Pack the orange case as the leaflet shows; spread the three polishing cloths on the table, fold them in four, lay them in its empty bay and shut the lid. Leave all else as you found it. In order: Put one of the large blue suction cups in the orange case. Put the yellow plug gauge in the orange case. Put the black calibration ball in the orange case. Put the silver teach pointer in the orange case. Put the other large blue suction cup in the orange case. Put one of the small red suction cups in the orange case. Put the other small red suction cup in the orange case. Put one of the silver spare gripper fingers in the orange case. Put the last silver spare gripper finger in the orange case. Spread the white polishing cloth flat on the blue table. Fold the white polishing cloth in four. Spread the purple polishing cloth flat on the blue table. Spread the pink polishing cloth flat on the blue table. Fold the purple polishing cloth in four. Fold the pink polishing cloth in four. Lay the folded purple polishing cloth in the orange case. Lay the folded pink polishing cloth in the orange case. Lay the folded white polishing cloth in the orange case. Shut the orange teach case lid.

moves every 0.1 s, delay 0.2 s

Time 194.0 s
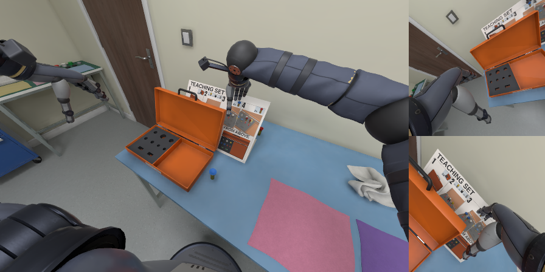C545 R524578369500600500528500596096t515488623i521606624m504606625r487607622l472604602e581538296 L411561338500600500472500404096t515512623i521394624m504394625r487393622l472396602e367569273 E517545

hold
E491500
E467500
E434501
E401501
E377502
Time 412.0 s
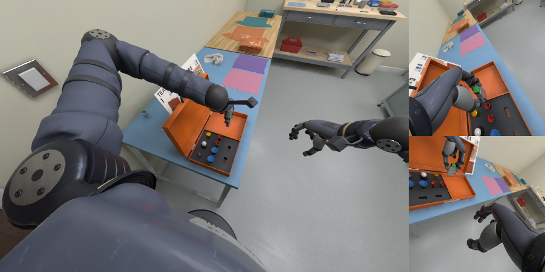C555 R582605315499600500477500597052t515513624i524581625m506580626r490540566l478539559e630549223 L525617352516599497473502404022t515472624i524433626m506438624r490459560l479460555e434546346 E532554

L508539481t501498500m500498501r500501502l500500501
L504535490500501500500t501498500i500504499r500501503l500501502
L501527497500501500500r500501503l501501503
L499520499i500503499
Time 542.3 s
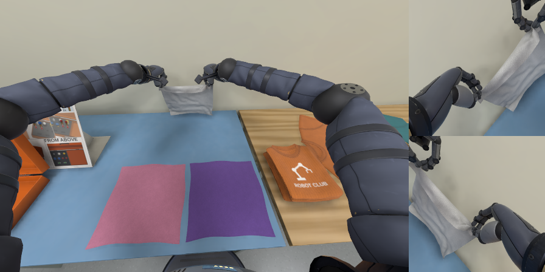C546 R503581413495588547463455581000t516544622i523558625m506556624r490543556l478542551e576548319 L446581409495588547473544414000t516455621i523442624m506443623r490457556l478458551e395544300 E497546

R502517481 L502517481m500501500
R501510489 L501510488
R500504494 L501505494
R500502498
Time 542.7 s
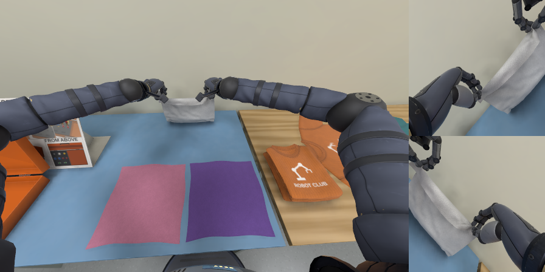C546 R504589400495588547463455581000t516544622i523558625m505556624r490543556l478542551e585552316 L447589397496588547473544414000t516455621i523442624m506444623r490457556l478458551e387549295 E497546

hold
hold
hold
hold
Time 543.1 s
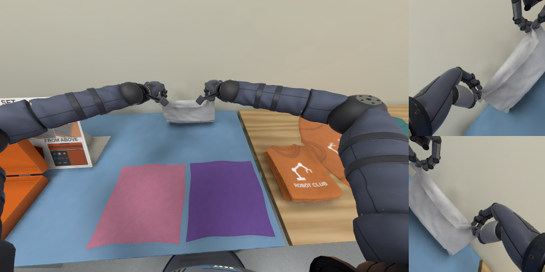C546 R504591399495588547463455581000t516544622i523558625m505556624r490543556l478542551e585553316 L447591396496588547473544414000t516455621i523442624m506444623r490457556l478458551e386550294 E497546

hold
hold
R500508494497500499500 L500508494497500500500
R500516487494501499500 L500517487494500499500e497498497
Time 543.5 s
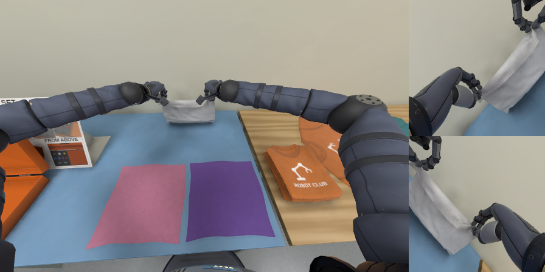C546 R504591399495588546463455581000t516544622i523558625m506556624r490543556l478542551e585553316 L447591396496588547473544414000t516455621i523442624m506444623r490457556l478458551e386550294 E497546

R501524482492501499500 L500524482491500499500
R502527479490500499500e503503499 L501526479489500499500
R503530477487500499500e504501498 L503530476487500499500e499500499
R503531475486500499500 L503531475486500499500e498503498
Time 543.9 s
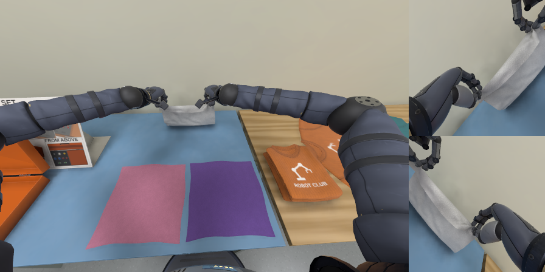C546 R504597394497592540463462585000t516544622i523558625m505556624r490543556l478542551e586554316 L447597391496592540474538411000t516455621i523442624m506444623r490457556l478458551e386550293 E497546

R502531473486500499500 L502531473486500499500
R502529473486500499500 L502530472486500499500
R502529471486500499500 L502529471487500499500
R503527470487500498500 L502527471488500499500
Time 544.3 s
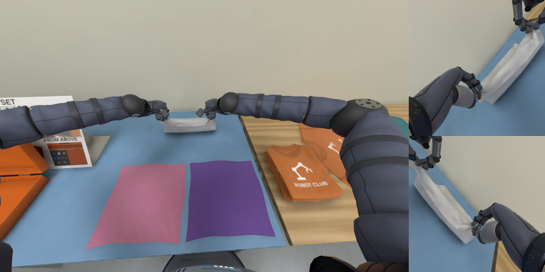C546 R505610383498598522463479590000t516544622i523558625m505556624r490543556l478542551e588555315 L448610380498598521474520406000t516455621i523442624m506444623r490457556l478458551e384551292 E497546

R502523471489500499500e504504498 L503523471489500499500
R502518473490500499500e504503498 L503518472490500499500
R502512476492500499500e504502498 L502512475492500499500
R502508479494500499500e504502498 L501509479494500500500
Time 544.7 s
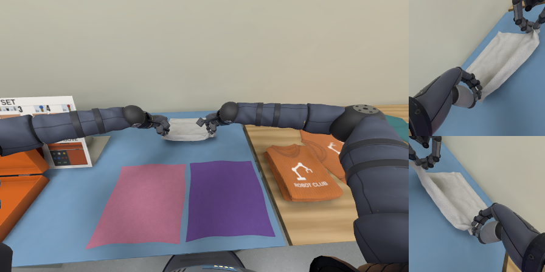C546 R506622370500600503463497593000t516544622i523558625m505556624r490543556l478542551e589559314 L449622366500600504474503403000t516455621i523442624m506444623r490457556l478458551e383554291 E497546

R501503488e502500499 L501503489
R500501495e500499500 L501501496
hold
hold
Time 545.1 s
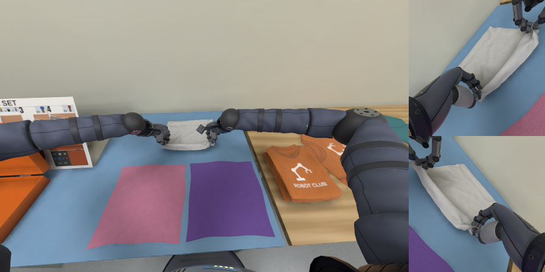C546 R507626361501600495463505593000t516544622i523558625m505556624r490543556l478542551e591560314 L450626358500600495474495403000t516455621i523442624m506444623r490457556l478458551e381554290 E497546

hold
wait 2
R501502496501499501500 L501501495
R501505492502499501500 L501504491501501499500
R501510493503500501500 L501509493503501499500
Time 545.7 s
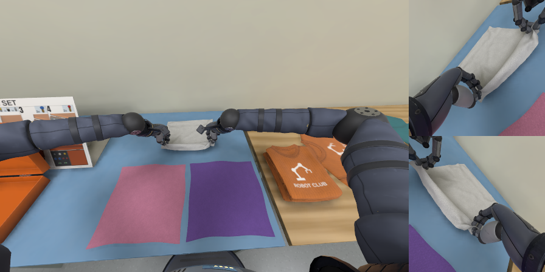C546 R507626361501600495463505593000t516544622i523558625m505556624r490543556l478542551e591559314 L450626358500600495474495403000t516455621i523442624m506444623r490457556l478458551e381554289 E497546

R500513497504500501500 L500513497504500500500
R500514499504500500500 L500514500503500501500
R500512500503500500500 L500512500503500500500
R500508500 L500508500502500500500
